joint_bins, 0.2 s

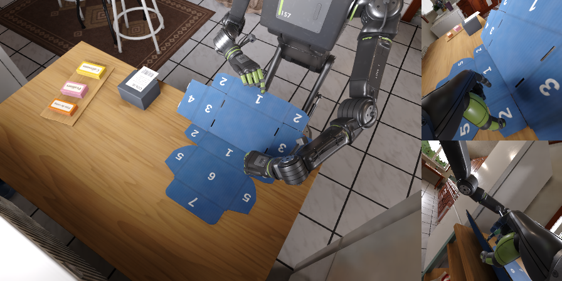R joints -15 16 -11 138 66 -55 -44, 314 -18 136, 31 61 -73, 34 64 68, 30, tips 15 15 125, 15 78 126, 6 43 74, -10 40 66, -21 40 59. L joints 55 18 -42 54 81 -90 -68, 531 115 31, -17 1 -99, 4 100 0, 53, tips 15 -1 124, 15 -93 125, 6 -44 73, -10 -41 65, -22 -39 59. Torso joints 403. Base. Camera 981 212 918, -44 -28 -85, -54 84 0

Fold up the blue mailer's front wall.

111 133 126 119 149 145 94 80 128 128 128 128 128 128 128 128 128 128 128 128 128 128 128 113 143 131 186 124 133 158 145 128 129 128 128 127 128 128 128 130 128 128 130 128 128 129 128 128 128 128
